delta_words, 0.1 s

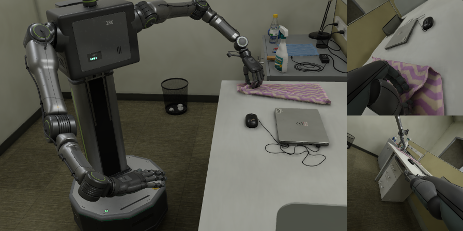R -184 888 984, 22 96 20, 70 -30 65, 32, tips 66 123 89, 31 166 121, 5 179 124, -20 166 123, -44 137 112. L 396 870 1876, 2 100 -4, -49 4 87, 27, tips 19 -39 146, 25 -83 149, 5 -85 148, -15 -82 145, -33 -84 130. Camera 1639, -3 49 87, 100 6 0

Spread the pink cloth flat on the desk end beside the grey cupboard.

R close 1t500500500i500501500m500500500r500500500l500501499 L left 1 down 1 away 2 tipaway 0 open 3t499503501i500500500m500500500r500502500l500502500
